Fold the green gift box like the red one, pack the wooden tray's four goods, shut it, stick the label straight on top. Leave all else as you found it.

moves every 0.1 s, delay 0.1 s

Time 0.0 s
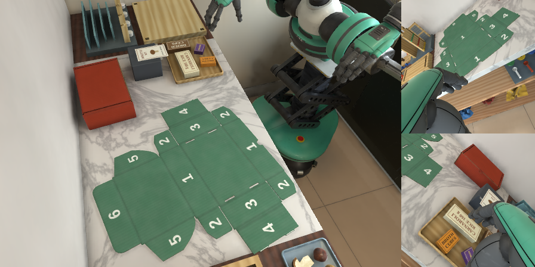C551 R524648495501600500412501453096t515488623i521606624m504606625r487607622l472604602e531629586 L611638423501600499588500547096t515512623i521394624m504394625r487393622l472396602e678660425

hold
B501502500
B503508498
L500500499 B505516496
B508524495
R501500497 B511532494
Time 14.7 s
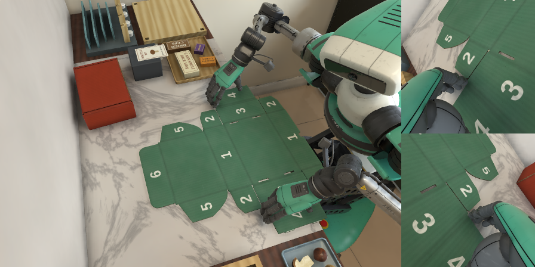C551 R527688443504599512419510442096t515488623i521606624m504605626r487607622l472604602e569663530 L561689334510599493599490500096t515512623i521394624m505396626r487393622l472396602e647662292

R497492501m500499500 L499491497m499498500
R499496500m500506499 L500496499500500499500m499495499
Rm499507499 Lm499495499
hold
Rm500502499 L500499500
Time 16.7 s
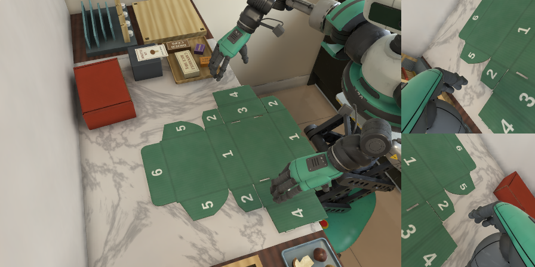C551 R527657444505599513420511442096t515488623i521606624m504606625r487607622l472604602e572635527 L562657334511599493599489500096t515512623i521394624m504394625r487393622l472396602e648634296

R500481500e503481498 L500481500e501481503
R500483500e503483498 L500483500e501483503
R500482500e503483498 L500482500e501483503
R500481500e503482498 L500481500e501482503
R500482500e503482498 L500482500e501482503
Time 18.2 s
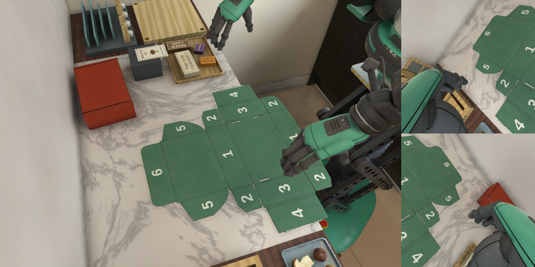C551 R527627444505599512420512442096t515488623i521606624m504606625r487607622l472604602e576607524 L561627333512599493599488500096t515512623i521394624m504394625r487393622l472396602e649607300

R500480500501500500500e502482497 L499480500e500482503
R500481500e502482498 L500481500e501483503
R500486500e502485499 L500485500501500500500e502485502
R499490500e502491499 L500490500e500491502
R499494500e500498498 L500495500e499499502
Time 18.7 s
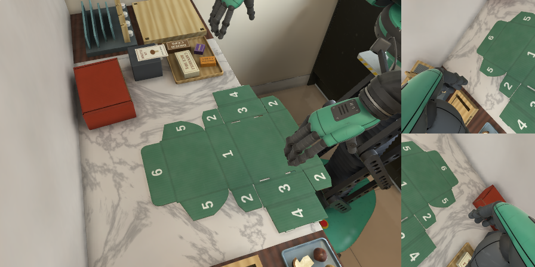C551 R527618444505599513420512442096t515488623i521606624m504606625r487607622l472604602e577599523 L561618333512599493599488500096t515512623i521394624m504394625r487393622l472396602e649599302

R500497500e500502498 Le497503502
hold
hold
R500498500
hold
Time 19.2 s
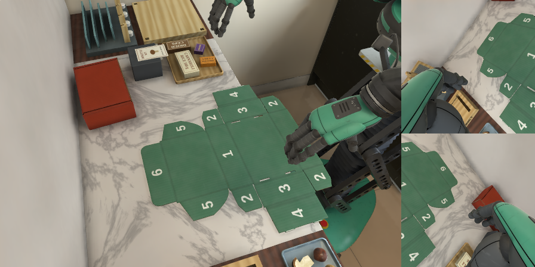C551 R526617444505599513420512442096t515488623i521606624m504606625r487607622l472604602e577600522 L561617333512599493599488499096t515512623i521394624m504394625r487393622l472396602e648599302

R502503497499501500500 L499502500500501501500t500496501i500504501m500504500r500504500l500503502
R508516486497502500500 L496510501502505506500t500491501i500509501m500510500r500510500l500507504
R513529476496504500500 L493519501504510511500t500488501i500512501m500512500r500512500l500509504
R517535469495505500500 L491527501506514516500t500487500i500512500m500512500r500512500l501509504
R518538466494506500500 L488532501508517519500t500488500i500512500m500512500r500512500l501508503
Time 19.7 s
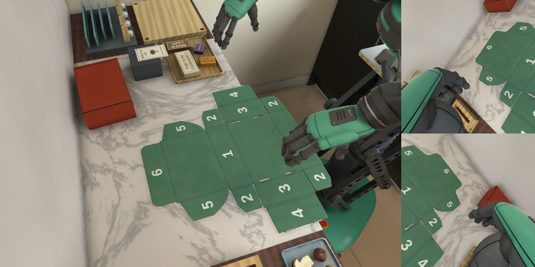C551 R531628435506600508417509446096t515488623i521606624m504606625r487607622l472604602e577605520 L557625334497600497599503486078t515499624i521408626m504407625r488406622l472405607e657602301

R518539466494506500500 L487536501509519521500t500498500i500501500m500501500r500506500
R517539468494506500500 L486538501509520521500t500487500i500507500m500505500r500506500l500507501
R516536470494505501500 L486536501509518521500t500495500i500503500r500503500e513510502
R515534472495504501500 L486533500508516520500i500504500m500505500r500503500e505520505
R515533472495504500500 L486532498507515519500t500494500i500503500e499540513
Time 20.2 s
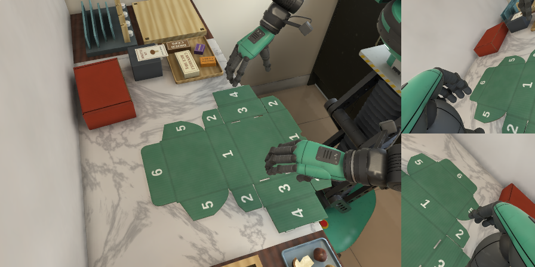C551 R541648418506600496411504454096t515488623i521606624m504606625r487607622l472604602e577616513 L549644335463591518580541457058t515488624i521416626m504415625r488416622l473415609e667609302

R515533472495505500500 L487533497507515519500t501482497i500509499m500505499e493559525
R516533471495505500500 L487534496507516519500t500502500i500501500m500501500e486562533
R517537469494505501500 L487536497507516520500i500497500
R517540468494506501500 L486533499506515518500
R518539468494506500500e507524476 L488526501504512514500
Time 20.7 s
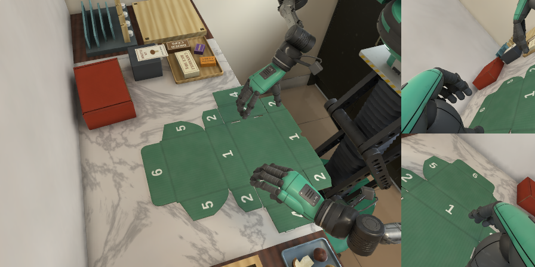C551 R550668401506599486407500463096t515488623i521606624m504606625r487607622l472604602e579630502 L541662335444571542547569445056t515488624i521417625m504417625r488416622l473415609e657637318

R518539467495505500500e508522474 L489521501502508509500
R516537466496504501500e509521471 L490519501
R513531470497502501500 L489518501
R508523479 L489518500
R504517489 L491515500500500500500
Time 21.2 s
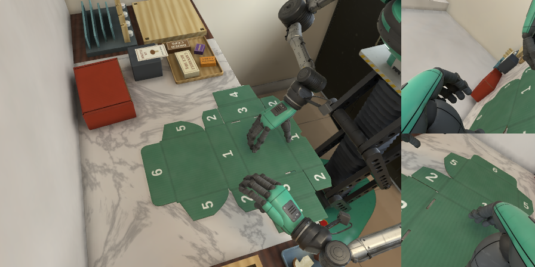C551 R558686385505598480405498468096t515488623i521606624m504606625r487607622l472604602e583639489 L536673335442566548537574443057t515489624i521417625m504417625r488416622l473415609e644640326

R501514496
R500511500499500501500 L499501500
R502509502499500503500
R502509502499500506500m500502501
R503508502497500511500
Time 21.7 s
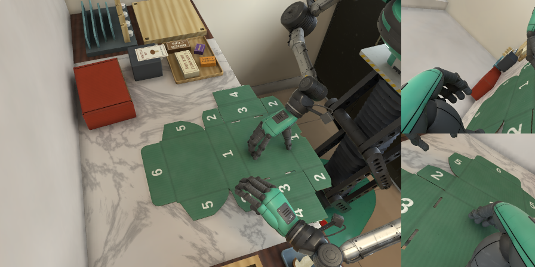C551 R558689383499597477405491469096t515487623i521606624m504605625r487607622l472604602e585641488 L535674335442566548536574443057t515489624i521417625m504417625r488416622l473415609e642640327

R505507503496500516500
R506506503495500519500m499502500e511508508
R506506503495500518500t500502501
R504507502496500515500
R502507502497500511500
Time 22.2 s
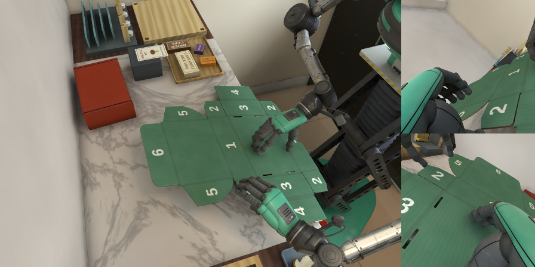C551 R560687384472591468412462471096t515488623i521606624m504608625r487607622l472604602e590645492 L535674335442566548537574443057t515489624i521417625m504417625r488416622l473415609e642640327

hold
Rm500499501
hold
hold
Rm500498501
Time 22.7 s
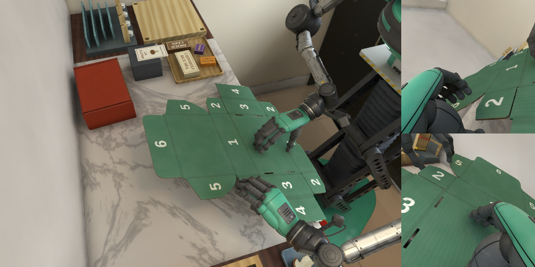C551 R560687384468589467414458471096t515488623i521606624m504608625r487607622l472604602e590645493 L535674335442566548537574443057t515489624i521417625m504417625r488416622l473415609e642640327

Rt501499500
L498501498
Rm500497501
L498501499
hold
hold
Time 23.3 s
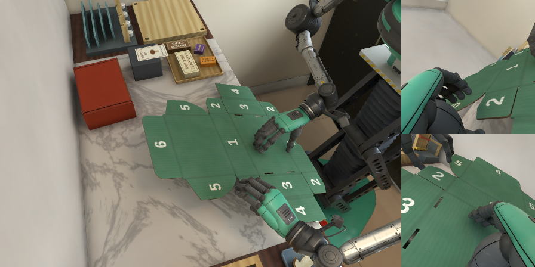C551 R560687384468589467414458471096t515488623i521606624m504607626r487607622l472604602e590645493 L534674335442566548537574443057t515489624i521417625m504417625r488416622l473415609e641639327

R498508500m500497500 L496508503500500498500
L493516507501500496500
R498508500500500501500 L492517510501501495500
R498507500m501496501 L493512512501501496500
L494507514
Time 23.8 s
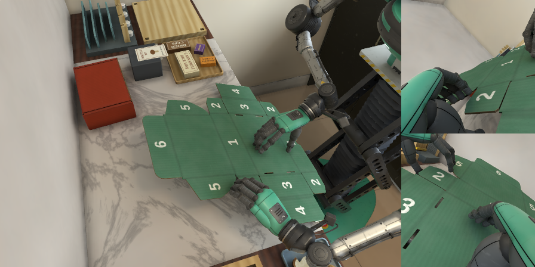C551 R560687384468589467414458471096t515486622i521606624m503606625r487607622l472604602e590645492 L532681339446568549540572444057t515489624i521417625m504417625r488417621l473415609e636639330

L495501515500500499500
R497506500501501500500t500503501m501499500 L499492510499501499500
R496506500501500497500t499505502 L504484505499502499500t500499500r500499500l500501500
R495506500502500494500t499506502m501500500 L507482503498502499500i500502500m500501500r500501500
R494507500503500493500t499507502 L506483504498503498500e511495487
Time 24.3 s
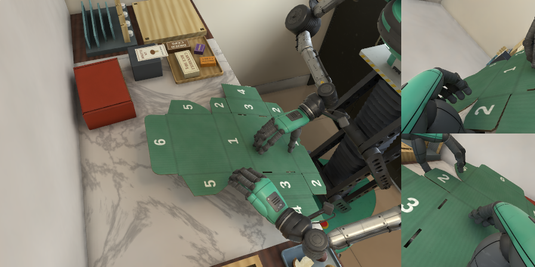C551 R560687384473591469412464470096t517484622i521606624m504605625r487607622l472604602e590645492 L533676344448570549540571442057t515489624i521417625m504417625r488417622l473416609e641641329

R494507500503500491500m500501500 L501489506498504496500i500501500
R494508500504500489500t498508502 L497494509497504495500i500502500m500502500r500502500l500502500
R493509500504501489500t498508503m500501501 L494499512496504493500t501494500i500503500r500506500l500506500
R493509500504501489500t498509503e492495495 L492502514495504492500t501486499i500507500m500503500
R494510501504500488500t498510503 L490504517495504491500t502479497i500509499m500504499
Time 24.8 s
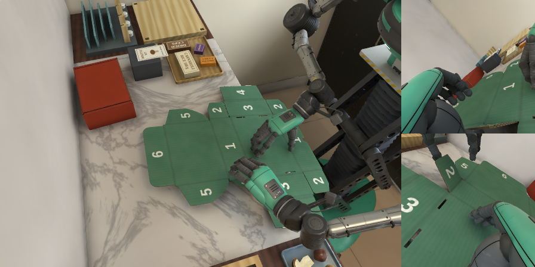C551 R559688383491596475406483469096t516484622i521606624m505605625r487607622l472604602e586643489 L532673350460578548543562435049t515484624i521422625m504420625r488423622l473421609e638637326

R494510501504500488500t498511503m500502500 L488506519494504491500t501501500i500501500m500501500r500499500l500498500
R495510501503500491500 L488507522493503491500i500496500r500497500
R496511501502500494500t498512503 L490507524492503492500t500511501i500496500m500501500r500499500l500499500
R498512502502500496500m499502501 L491509526491502493500i500499500m500501500
R498513502502500496500 L491512527491502495500t500501500i500501500m500502500r500502500l500502500
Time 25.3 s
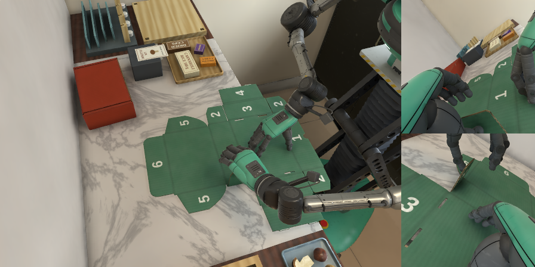C551 R558689383504598478405497469096t515489623i521606624m505607624r488607622l472604602e584641487 L527677361475589539548546425049t515486624i521423625m504422625r488422622l472420609e628633329

Rm498500502 L492516523493502496500t501493500i500502500m500501500r500505500l500505500
R498514502 L492520517494501496500t501490499i500503500r500501500l500501500
L494520512496500497500t501489499i500503500m500501500
R498514502t499507502 L495518508497500498500t500501500i500499500
Rm498499503 L497509501494502497500t500505501
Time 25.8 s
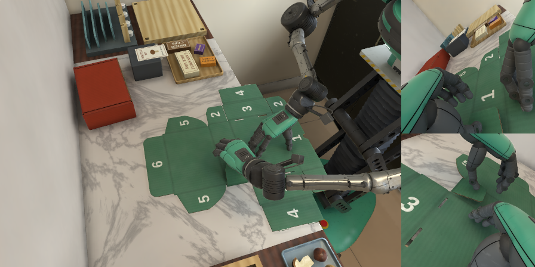C551 R558689383504598478405497469096t515489623i521606624m505607624r488607622l472604602e584641487 L525686370482594530549535420038t515477624i521425625m504424625r488423622l472421609e623633335

L499499495491506496500t500507501
L500493491489509495500t500506500
Rm497499502 L501490490488511494500t500499500i500502500m500502500r500503500l500503500e485479497
L501491489489510495500t500492500i500508500m500508500r500508500l500506500e487480498
Rt499506501 L501494488491507496500t500497500i500501500m500501500r500505500l500505500
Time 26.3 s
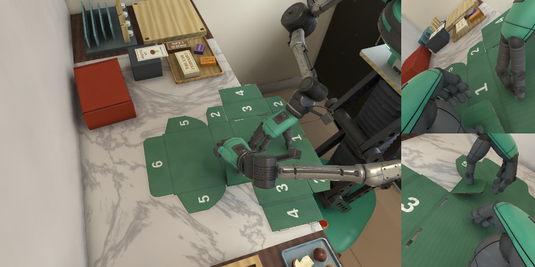C551 R558689383503598478405496469096t515489623i521606624m504607625r488607622l472604602e584641487 L527683365494599513538514409040t515481624i521426625m504427625r488427622l472424609e616625334

L501496487494505497500t500494499i500501500m500499500l500503500
L502498485495503498500t500491498i500503499m500502499r500504500l500505500
L501499483496502498500t500490498i500506499
L501501482496502498500
Rt500506501 L501501483496502498500t501494499i500504500m500503500
